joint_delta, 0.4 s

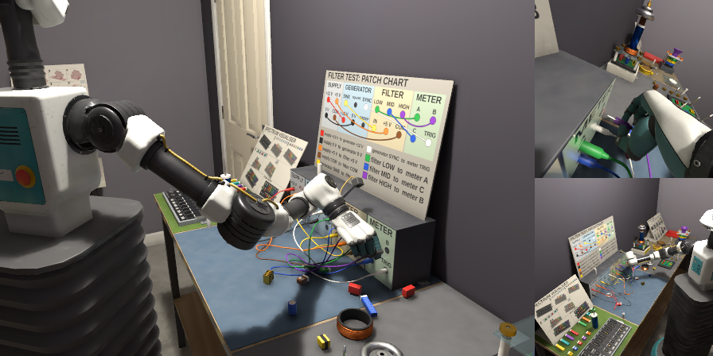R joints -4 54 78 9 -100 136, 258 -711 98, 6 -34 -94, -77 -62 17, 0, tips 18 34 106, 19 54 108, 6 45 63, -10 44 55, -22 42 51. Torso joints 446. Base. Camera -703 -717 637, 91 27 -32, 27 -96 -3

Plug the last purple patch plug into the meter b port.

R506496492493505495499t501508495i502491494m500500499r500500500l500501500
